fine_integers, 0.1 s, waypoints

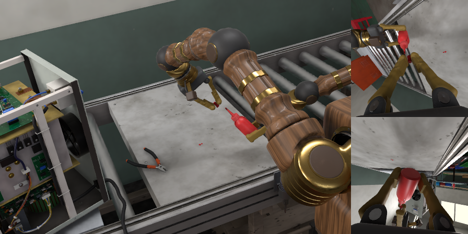R 531 100 91, 30 74 -60, -90 44 9, 38. L 580 200 209, -10 -56 -82, 12 81 -57, 9. Camera -462 639 876, 81 -24 -53, -35 -93 -11
53123,10047,9117,-11838,19904,6967,3781,57980,20023,20858,-2173,-29356,9191,864

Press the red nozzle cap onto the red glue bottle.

53327,9958,9121,-11813,19886,6938,2426,58118,18862,20924,-2156,-28967,9794,21
